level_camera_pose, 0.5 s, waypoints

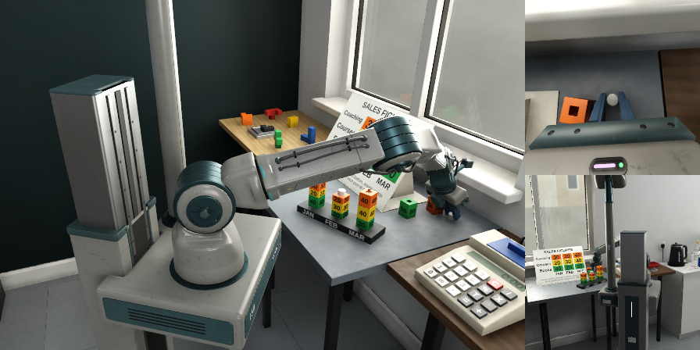R 570 632 1062, 45 86 23, 44 1 -90, 21. Base. Camera 1414, 0 43 90, 100 0 0
R642658515545586523544501410021 B500500500

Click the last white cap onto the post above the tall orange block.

R605629500540586532561502421000
